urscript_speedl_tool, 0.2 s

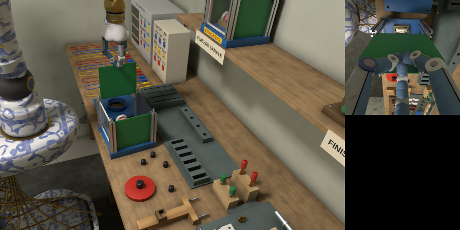R -159 458 919, 1 100 0, 100 -1 -4, 0, tips 0 -6 145, 5 3 146, -8 4 146. Base. Camera 737, 4 59 81, 100 -7 0

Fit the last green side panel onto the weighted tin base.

speedl(in_tool([0.000, 0.000, 0.034, 0.00, 0.00, 0.00]), a=5)
rq_move(204)
set_thumb([0.000, 0.000, 0.000])
set_index([0.000, 0.000, 0.000])
set_middle([0.000, 0.000, 0.000])
set_base([0.000, 0.000, 0.00])
